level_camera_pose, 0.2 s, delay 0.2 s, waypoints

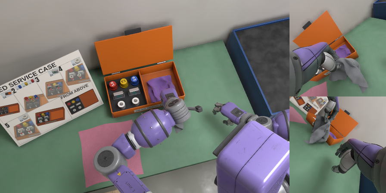R 295 1213 452, -16 97 20, -61 -25 75, 40, tips 15 19 124, 24 74 125, 6 74 126, -10 40 66. L 80 1164 491, 0 100 2, 24 2 -97, 0, tips 16 -43 122, 21 -56 125, 4 -56 125, -13 -52 122. Base. Camera 1300, -2 91 41, 100 3 0
R574803363484597520439475575040t500500500i500500500m500500500r500500500 L520791373500600502524502403000t500500500i500500500m500500500r500500500 B500500500

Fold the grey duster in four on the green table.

R573803363482596521437472573033t500505500i500496500m500495500 L520786371500600502524502403001t501492497i500508497m500503499
